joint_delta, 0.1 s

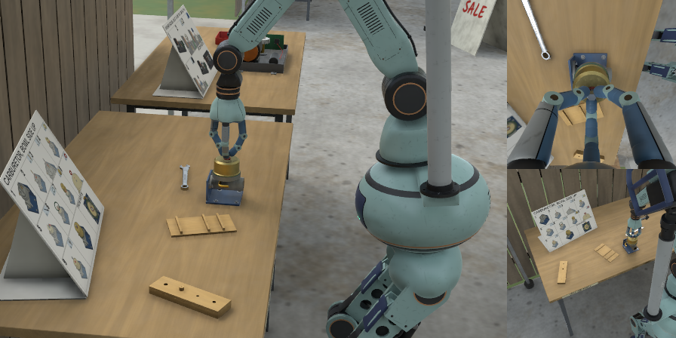R joints -1 19 116 -1 37 -149, 416 3 133, 0 0 -100, -87 50 0, 9, tips 0 -12 146, 11 6 146, -11 6 146. Torso joints 277. Base. Camera 198 1832 852, 7 -92 -38, -99 -10 4

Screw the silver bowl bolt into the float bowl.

R500503500500497500491t500506497i492496496m507496496 B500500500
